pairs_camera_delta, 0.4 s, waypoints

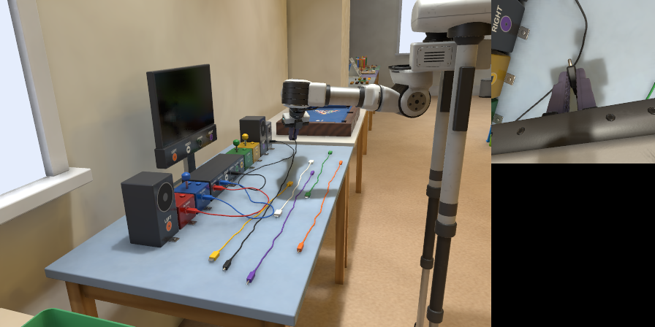R 214 -121 1724, -5 75 66, 97 -12 21, 11. Base. Camera 500, -6 -96 -29

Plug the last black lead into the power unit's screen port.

position x=-7 y=-37 z=+72 rotation rx=-1.2 ry=-24.5 rz=-7.4 grip=-11 | base forward=+0 left=+0 turn_left=+0.0
